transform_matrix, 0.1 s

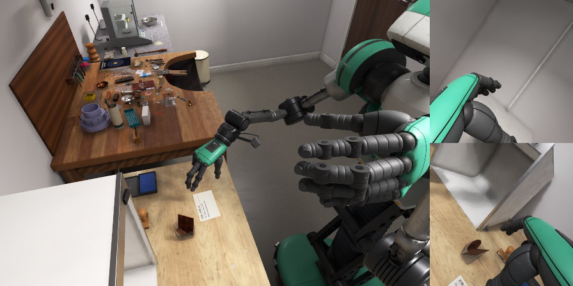R 580 -107 187, 30 17 -94, 81 48 34, 96, tips 15 -12 123, 24 105 125, 6 106 126, -10 40 66, -21 39 60. L 499 266 660, 86 -50 -11, -50 -81 -31, 96, tips 15 12 123, 21 -106 124, 4 -106 125, -13 -107 122, -28 -104 102. Camera 645 467 854, -13 -74 -66, -97 22 -5
right matrix: -0.506 0.811 0.295 0.580 0.863 0.476 0.171 -0.107 -0.002 0.341 -0.940 0.187; gripper: 0.096; thumb: 0.015 -0.012 0.123; index: 0.024 0.105 0.125; middle: 0.006 0.106 0.126; ring: -0.010 0.040 0.066; little: -0.021 0.039 0.060
left matrix: -0.069 -0.505 0.861 0.499 -0.321 -0.806 -0.498 0.266 0.944 -0.311 -0.107 0.660; gripper: 0.096; thumb: 0.015 0.012 0.123; index: 0.021 -0.106 0.124; middle: 0.004 -0.106 0.125; ring: -0.013 -0.107 0.122; little: -0.028 -0.104 0.102

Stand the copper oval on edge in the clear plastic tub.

done
